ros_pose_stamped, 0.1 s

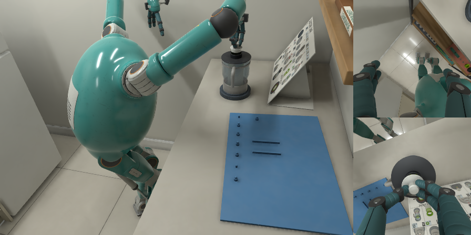R 530 -111 254, -1 0 -100, 82 57 -1, 10, tips 0 -13 144, 12 14 146, -12 14 146. L 287 236 278, 0 0 -100, 0 -100 0, 126, tips 0 75 145, 12 -74 147, -12 -74 147. Base. Camera -142 -1112 767, 27 75 -60, 91 -40 -9
right_pose: {position: {x: 0.5300, y: -0.1112, z: 0.2536}, orientation: {x: -0.464, y: -0.886, z: 0.003, w: 0.004}}
right_gripper: {position: 0.0102}
right_thumb: {thumb_x: 0.0000, thumb_y: -0.0130, thumb_z: 0.1442}
right_index: {index_x: 0.0115, index_y: 0.0144, index_z: 0.1458}
right_middle: {middle_x: -0.0115, middle_y: 0.0143, middle_z: 0.1457}
left_pose: {position: {x: 0.2872, y: 0.2362, z: 0.2778}, orientation: {x: 1.000, y: 0.000, z: 0.000, w: 0.000}}
left_gripper: {position: 0.1261}
left_thumb: {thumb_x: 0.0000, thumb_y: 0.0751, thumb_z: 0.1454}
left_index: {index_x: 0.0115, index_y: -0.0740, index_z: 0.1465}
left_middle: {middle_x: -0.0115, middle_y: -0.0741, middle_z: 0.1465}
base: {forward: 0.0000, left: 0.0000, turn_left: 0.000}

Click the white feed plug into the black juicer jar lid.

right_pose: {position: {x: 0.5303, y: -0.1112, z: 0.2486}, orientation: {x: -0.464, y: -0.885, z: 0.006, w: -0.034}}
right_gripper: {position: 0.0000}
right_thumb: {thumb_x: 0.0000, thumb_y: 0.0139, thumb_z: 0.1292}
right_index: {index_x: 0.0115, index_y: -0.0083, index_z: 0.1341}
right_middle: {middle_x: -0.0115, middle_y: -0.0085, middle_z: 0.1347}
left_pose: {position: {x: 0.2872, y: 0.2363, z: 0.2778}, orientation: {x: 1.000, y: 0.000, z: 0.000, w: 0.000}}
base: {forward: -0.0001, left: -0.0001, turn_left: 0.000}
